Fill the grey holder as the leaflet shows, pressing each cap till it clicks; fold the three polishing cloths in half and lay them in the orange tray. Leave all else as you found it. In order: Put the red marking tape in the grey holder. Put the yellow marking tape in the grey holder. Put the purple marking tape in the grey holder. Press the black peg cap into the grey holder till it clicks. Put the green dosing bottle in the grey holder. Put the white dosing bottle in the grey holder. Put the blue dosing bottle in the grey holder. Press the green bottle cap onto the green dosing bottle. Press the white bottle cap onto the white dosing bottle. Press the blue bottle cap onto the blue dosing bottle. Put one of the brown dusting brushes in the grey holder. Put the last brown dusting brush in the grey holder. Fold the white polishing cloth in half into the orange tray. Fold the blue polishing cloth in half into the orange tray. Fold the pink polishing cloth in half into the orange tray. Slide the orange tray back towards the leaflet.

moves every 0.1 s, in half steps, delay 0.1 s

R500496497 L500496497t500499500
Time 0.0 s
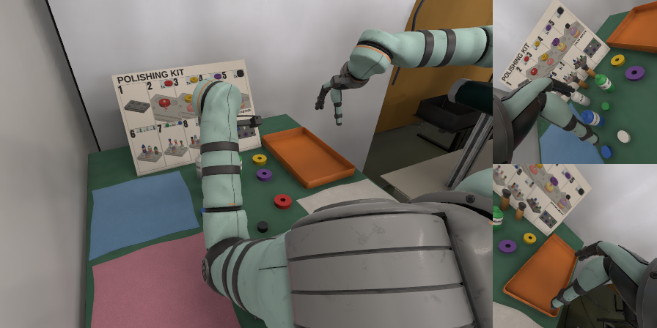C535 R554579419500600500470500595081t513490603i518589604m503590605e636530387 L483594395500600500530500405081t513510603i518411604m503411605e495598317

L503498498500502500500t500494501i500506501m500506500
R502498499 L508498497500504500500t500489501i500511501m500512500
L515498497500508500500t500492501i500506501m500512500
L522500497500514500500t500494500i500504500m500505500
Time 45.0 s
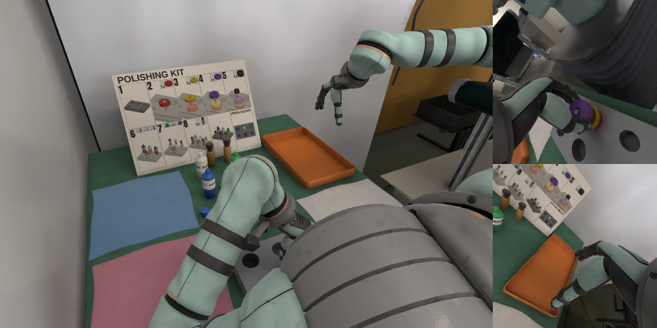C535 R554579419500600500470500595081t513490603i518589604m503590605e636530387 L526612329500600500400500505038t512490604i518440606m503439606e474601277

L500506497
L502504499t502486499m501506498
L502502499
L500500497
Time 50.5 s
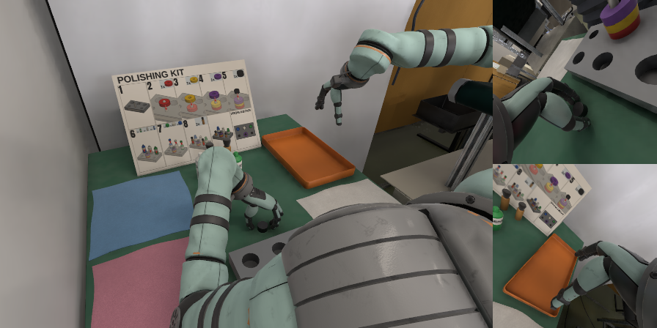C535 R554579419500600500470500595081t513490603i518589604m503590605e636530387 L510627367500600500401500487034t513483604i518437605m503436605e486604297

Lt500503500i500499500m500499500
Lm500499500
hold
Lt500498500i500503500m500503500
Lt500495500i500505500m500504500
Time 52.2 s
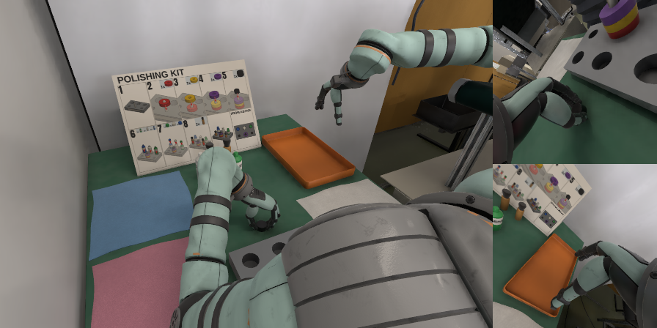C535 R554579419500600500470500595081t513490603i518589604m503590605e636530387 L510628367499600500401499487016t513475604i517447605m503445605e486604297

Li500510497
hold
hold
L503490498
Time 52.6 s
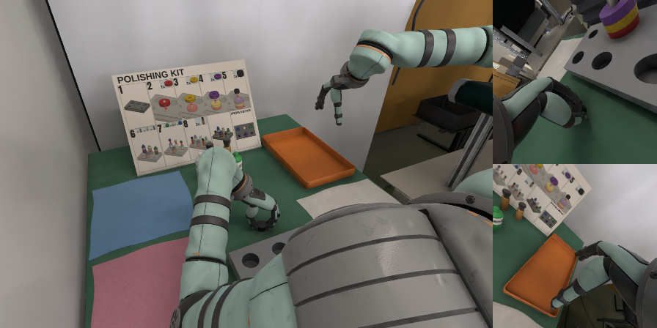C535 R554579419500600500470500595081t513490603i518589604m503590605e636530387 L510627366499600500401499487016t513475604i518448605m503445605e486604297

L503482498
L502468496
L502454496t501484495m501508497
L503440493t501483495i499510497e474476511
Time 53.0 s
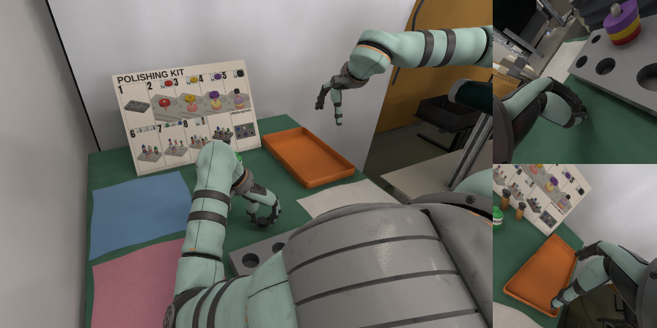C535 R554579419500600500470500595081t513490603i518589604m503590605e636530387 L510620366499600500401499487016t513476604i518448605m503445605e482601298

L504428488500500497500t501481493i499512495m501508496e469472512
L512426472500502497500t501478492i499513495m501509496e462470502
L521432453499504498500e461472490
L527452437499506498500e469482477
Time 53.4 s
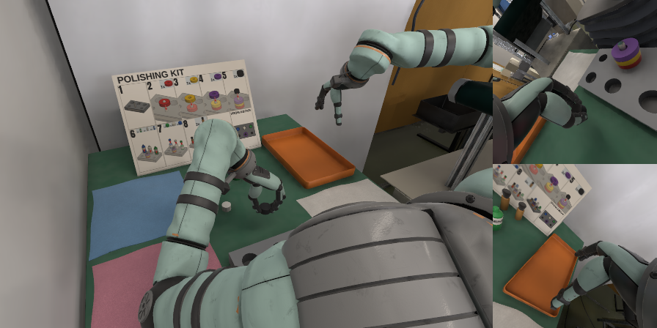C535 R554579419500600500470500595081t513490603i518589604m503590605e636530387 L513605359500600501401500489016t513476604i517449605m504446605e474595298

L529472426499508498500e479494466
L529484426499510498500e485500464
L528488432499510498500e489502466
L526492440499508498500e492502471
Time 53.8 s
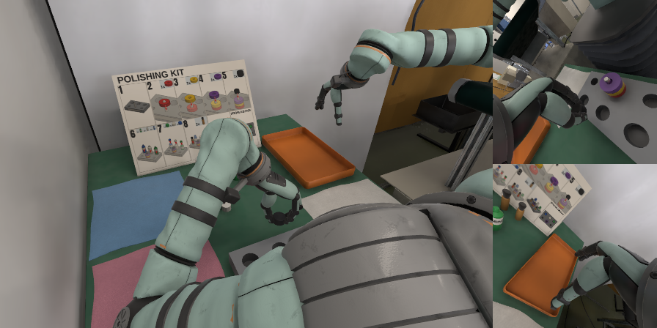C535 R554579419500600500470500595081t513490603i518589604m503590605e636530387 L519602345500600501400500495016t513476604i517449605m504446605e470595290

L524492444497506500500e494502475
L520494449497506500500
L519496455500506500500
L518500463500504500500
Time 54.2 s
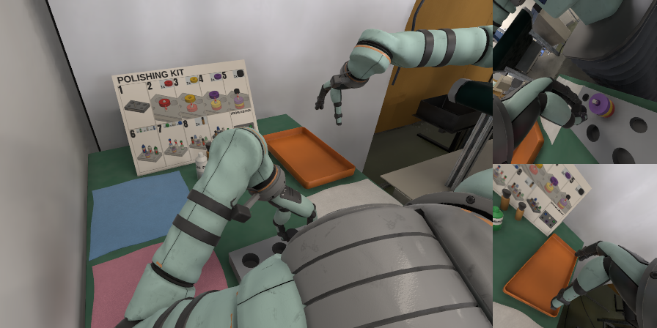C535 R554579419500600500470500595081t513490603i518589604m503590605e636530387 L524601333500600501400500500016t513476604i517449605m504446605e469595284

L514506471
L507512483499502498500
L504514492
L502512496
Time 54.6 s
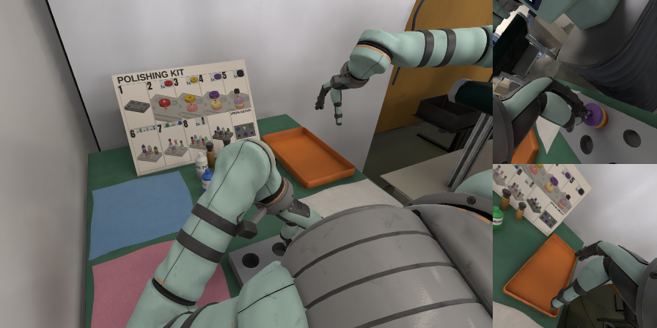C535 R554579419500600500470500595081t513490603i518589604m503590605e636530387 L525604330501600501400501501016t513476604i517449605m504446605e470597280

L502506496
hold
L502498499
L502498499
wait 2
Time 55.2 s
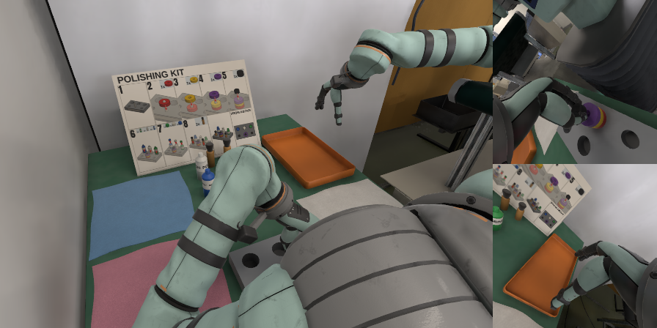C535 R554579419500600500470500595081t513490603i518589604m503590605e636530387 L525605329501600501400501501016t513476604i517449605m504446605e471598279

L502498499
hold
L502500499
L502502499
L502504499e510508500
L502506499e512510499
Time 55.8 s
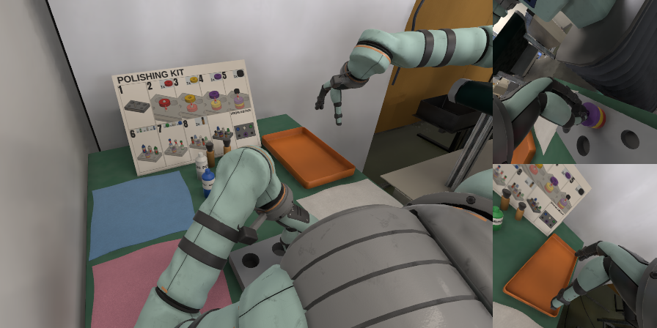C535 R554579419500600500470500595081t513490603i518589604m503590605e636530387 L525606330501600501400501501016t513476604i517449605m504446605e472599278

L502506499
L502506499
L502506499
L502508499
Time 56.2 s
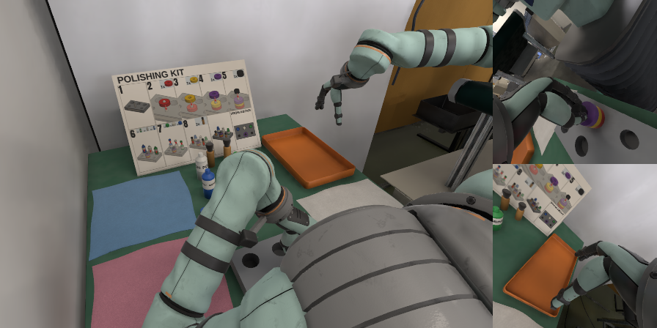C535 R554579419500600500470500595081t513490603i518589604m503590605e636530387 L525608330501600501400501501016t513475604i517448605m504445605e473600277

L500508500
L500504500
L499502498
hold
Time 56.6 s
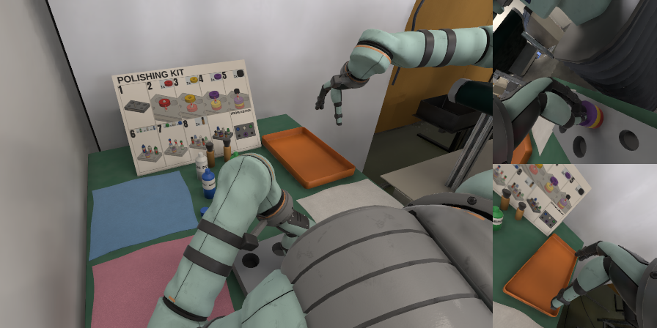C535 R554579419500600500470500595081t513490603i518589604m503590605e636530387 L525609330501600500400501501016t513475604i517448605m504445605e474601276

L500500500
Lt503478492m500510496
hold
hold
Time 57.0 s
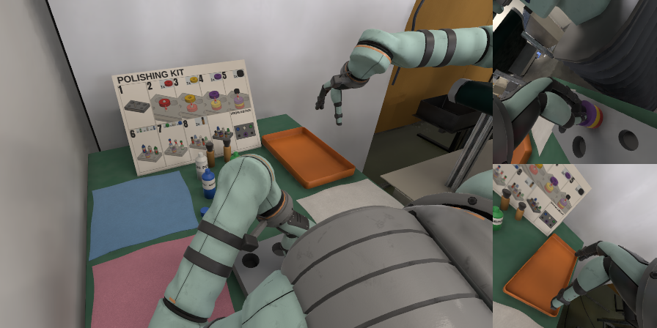C535 R554579419500600500470500595081t513490603i518589604m503590605e636530387 L525609330501600500400501501016t513475604i517448605m503445605e474601276

L500500500t503475489i499515494m500511495
L500502500t503474489
L499504498m501511495
L499504498i500516494
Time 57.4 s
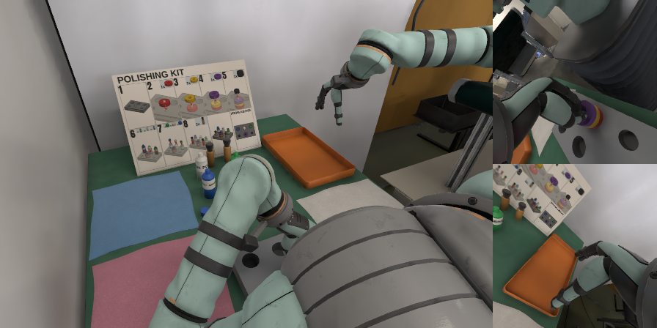C535 R554579419500600500470500595081t513490603i518589604m503590605e636530387 L525610329501600501400501501015t514474604i516448605m503446604e474601276

L500506500
L500508500
L497508500
L497508500
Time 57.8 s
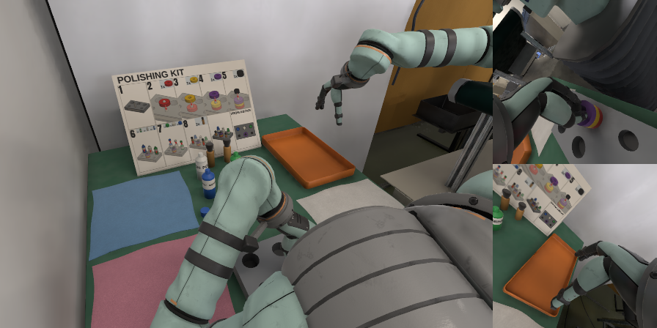C535 R554579419500600500470500595081t513490603i518589604m503590605e636530387 L525610330501600501400501501015t515474604i517448605m504446604e474602276

Lt500475490
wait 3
L497510500
L497512500
L497512500t502474489i500517493m500509497
L497514500
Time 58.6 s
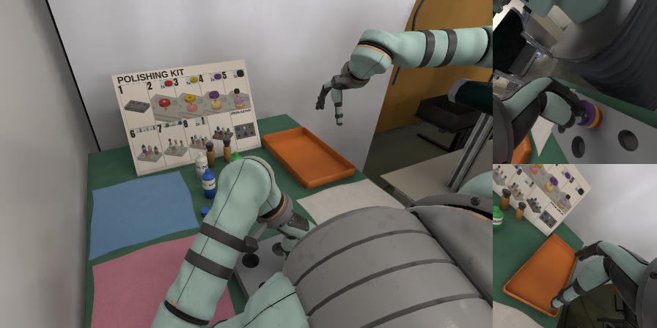C535 R555579419500600500470500595081t513490603i518589604m503590605e636530387 L525610329501600501400501501015t514474604i517448605m503446604e475602276

hold
L498514501
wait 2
L497510500
hold
L498506501
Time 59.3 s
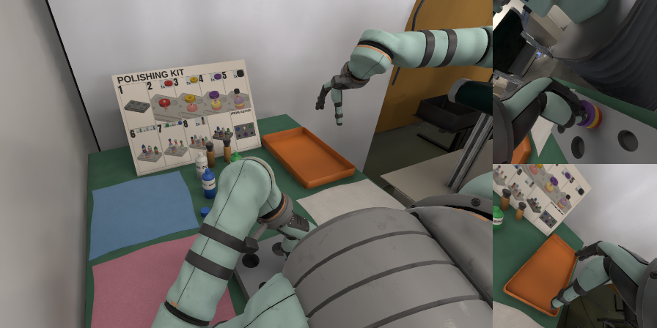C535 R555579419500600500470500595081t513490603i518589604m503590605e636530387 L526610329501600501400501501015t515474604i516448604m503446604e475602275

L497502500
L497500500
L498496501
L498494501m501510497
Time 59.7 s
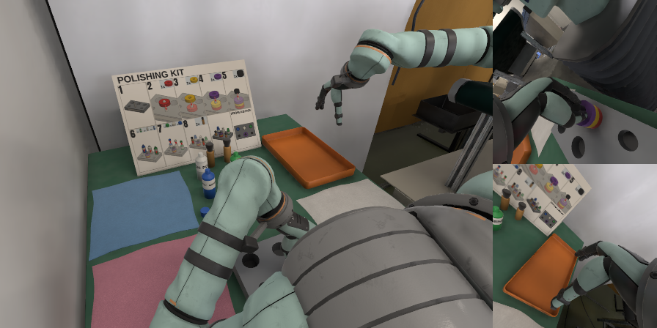C535 R554579419500600500470500595081t513490603i518589604m503590605e636530387 L525610330501600501400501501015t515474604i516448605m503446604e474601276

L497494500e502500503
hold
L500492500
hold
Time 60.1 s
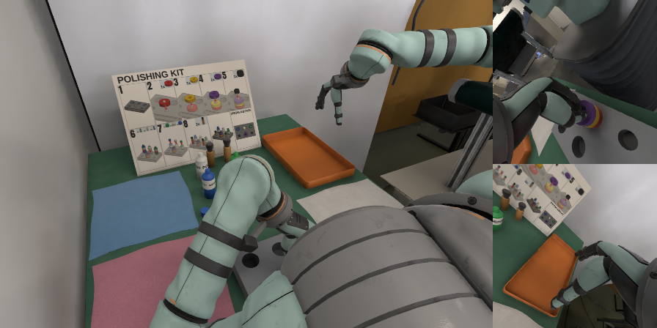C535 R554579419500600500470500595081t513490603i518589604m503590605e636530387 L525610329501600500400501501015t515474604i516447605m503445605e474601276

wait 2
Lt500481493i500514495m501509497
Lt500493498i500505499m500503499
Lt500501500i500499500m500499500
Lt500501500i500499500m500499500
Lt500501500i500499500m500498500
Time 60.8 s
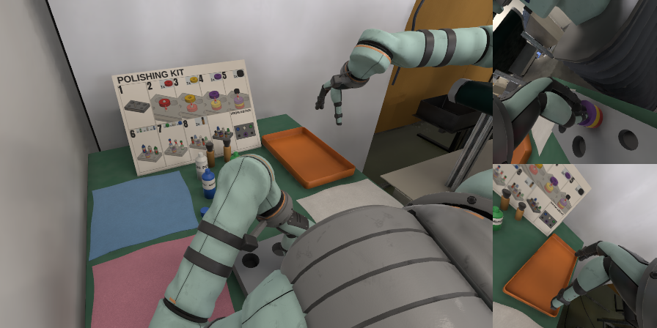C535 R554579419500600500470500595081t513490603i518589604m503590605e636530387 L525609330501600501400501501020t515476604i517444605m503443606e474601276

Lt500502500i500499500m500498500
Lt499506500i500495500m500495500
Lt499511500i500489499m500490499
Lt498509500i501488499m501493499
Li501494500
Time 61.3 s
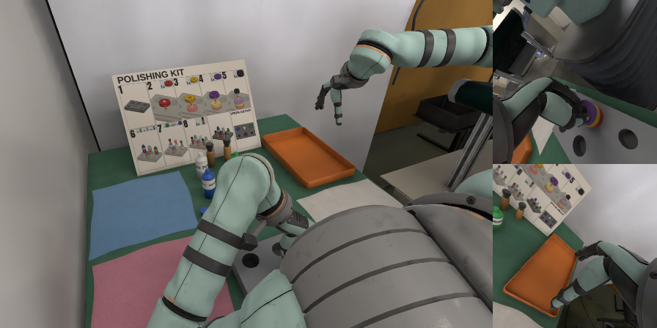C535 R554579419500600500470500595081t513490603i518589604m503590605e636530387 L525609330501600501400501501034t514483604i517437605m503436605e474601276

Li501499500
Li500502500
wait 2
L502490499t499504500i500497500m500497500
L502480499t500507500i500493500m500494500
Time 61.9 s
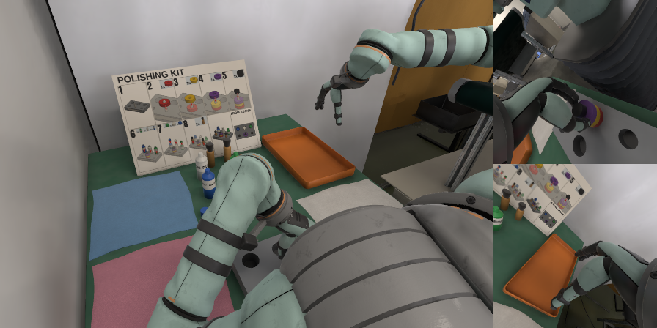C535 R554579419500600500470500595081t513490603i518589604m503590605e636530387 L525609330501600501400501501040t513487604i517434605m504434605e473601277

L500464500498500501500
L498452504498498501500t500504500
L492456520500492500500e481474535
L487466541500484500500e494484536
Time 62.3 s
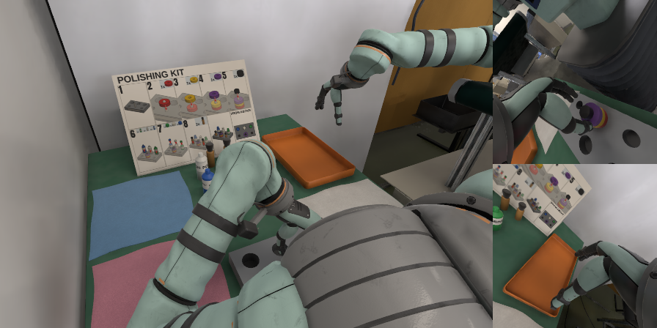C535 R554579419500600500470500595081t513490603i518589604m503590605e636530387 L524601331500600500400500499053t513493604i517428605m504428605e468595283

L480478563500474500500e500492539
L473488580500466500500e508498539
L470494587500464500500e512500541
L470494587501464502500e514500541
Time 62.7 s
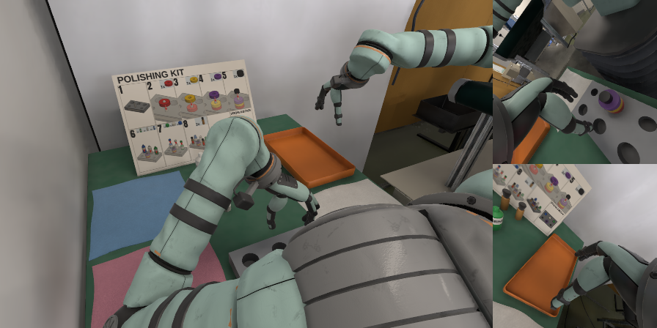C535 R554579419500600500470500595081t513490603i518589604m503590605e636530387 L518597349500600499403500475053t513494604i517427605m504428605e469593292

L470494587503462500500e518500543
L470492587503462500500e521500544
L471494584501464502500e524500544
L471498584502464503500e527500545
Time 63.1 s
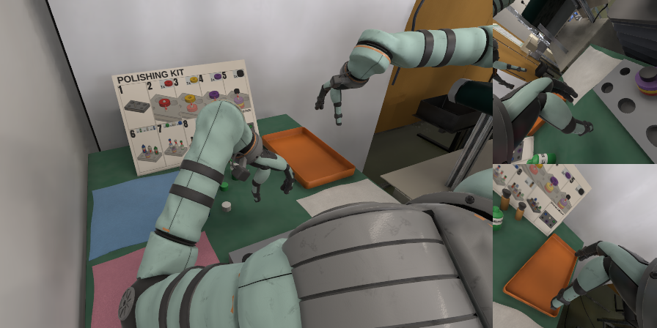C535 R554579419500600500470500595081t513490603i518589604m503590605e636530387 L511596368501600499414500450053t513494604i517427605m504428605e472592302

L472502586504462502500e528500544
L472504586504462502500e531500544
L471506584501464502500e534498545
L470508582501464502500e534494545
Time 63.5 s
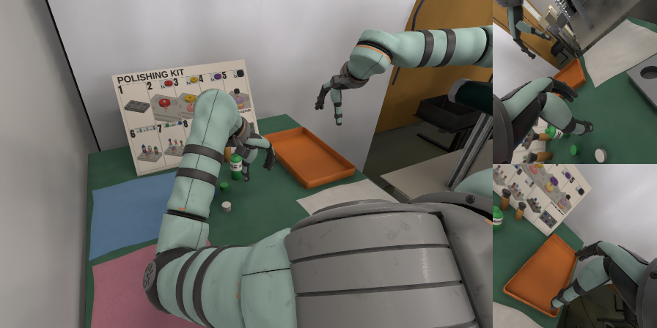C535 R554579419500600500470500595081t513490603i518589604m503590605e636530387 L505597385500600499429500430053t513494604i517427605m504428605e478591312

L473510580504464502500
L474510574504466502500
L477510568502470503500
L478508559502472503500
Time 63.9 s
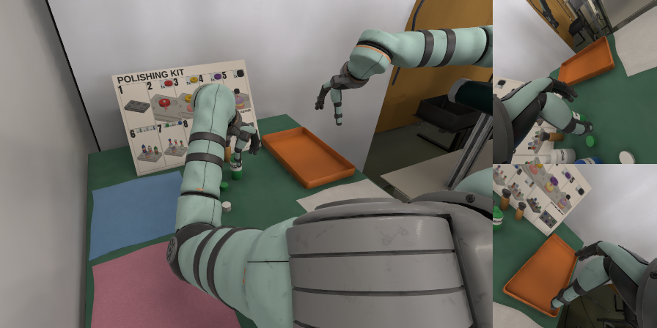C535 R554579419500600500470500595081t513490603i518589604m503590605e636530387 L499600403501600499449499414053t513494604i517427605m504428605e484588321

L482506551504476502500
L485506542504480502500
L489504532501484502500
L493502525501488502500
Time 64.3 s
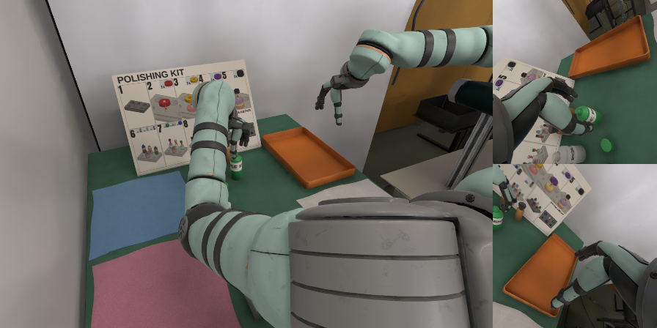C535 R554579419500600500470500595081t513490603i518589604m503590605e636530387 L495602414500600499464500407053t513494604i517427605m504428605e487584326

L495500518501490502500
L497498510
hold
hold
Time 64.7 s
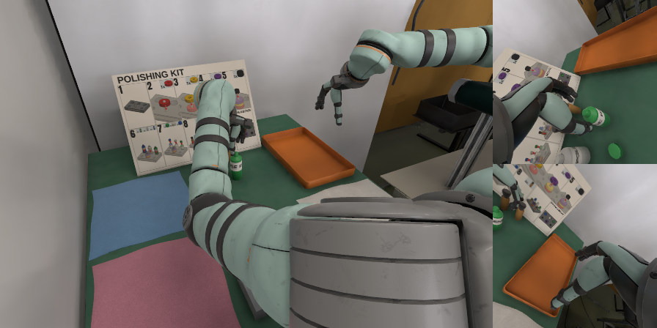C535 R554579419500600500470500595081t513490603i518589604m503590605e636530387 L494603418500600499470499405053t513494604i517427605m504428605e487583328

L500498497
hold
hold
L502502499
L502508499
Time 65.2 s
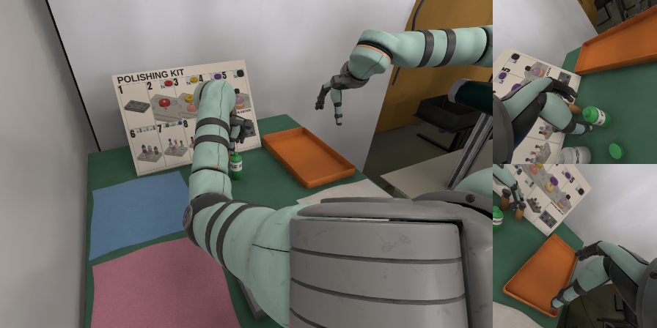C535 R554579419500600500470500595081t513490603i518589604m503590605e636530387 L493604418500600499469499405053t513494604i517427605m504428605e487583328

L500518497502498499500
L500528497
L500530497
L502526499
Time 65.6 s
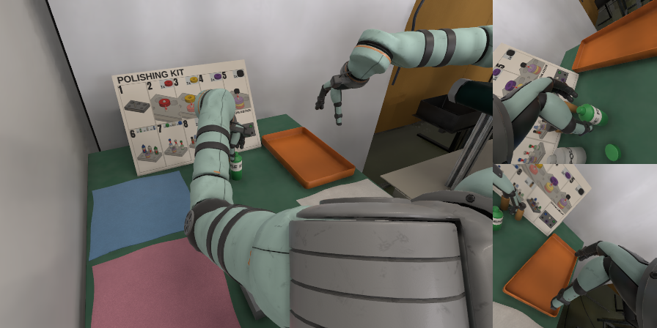C535 R554579419500600500470500595081t513490603i518589604m503590605e636530387 L493610418500600500470500405053t513494604i517427605m504428605e488585326

L502522499
L500518497
L500514497
L502510499
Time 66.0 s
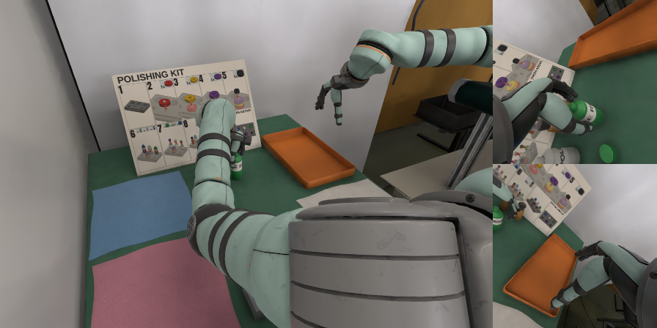C535 R554579419500600500470500595081t513490603i518589604m503590605e636530387 L493615418500600500470500405053t513494604i517427605m504428605e489587326

L500506497
L500502497
hold
hold
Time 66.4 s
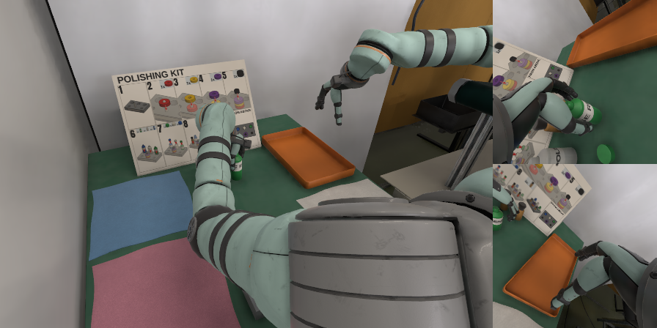C535 R554579419500600500470500595081t513490603i518589604m503590605e636530387 L493616418500600500470500405052t513493604i517428605m504428605e489587325

Lt500496500i500504500m500503500
Lt500494500i500506500m500505500
Lt500494500
Lt500495500i500505500m500505500
Lt500496500i500505500m500504500
Lt500496500m500504500
